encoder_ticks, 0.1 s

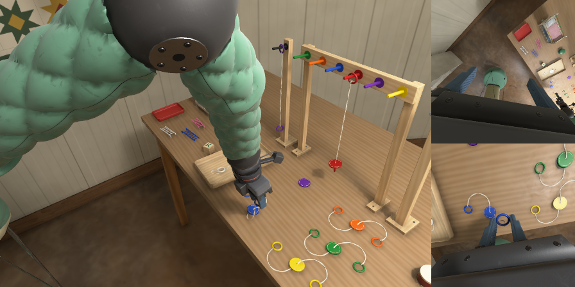R joints -4 121 -44 122 79 -29 71, 449 -713 100, 16 -13 -98, -62 -78 0, 29. L joints 124 21 -102 81 -59 96 -122, 806 -2 605, 0 0 -100, 0 -100 0, 110. Torso joints 714. Camera -134 -871 781, 72 33 -61, 34 -93 -10
1999,3423,1548,3431,2942,1719,2860,29,3460,2289,885,2965,1374,3140,656,110,714

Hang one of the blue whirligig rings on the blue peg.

2075,3434,1518,3482,2740,1697,3039,19,3460,2288,886,2965,1374,3140,657,110,713
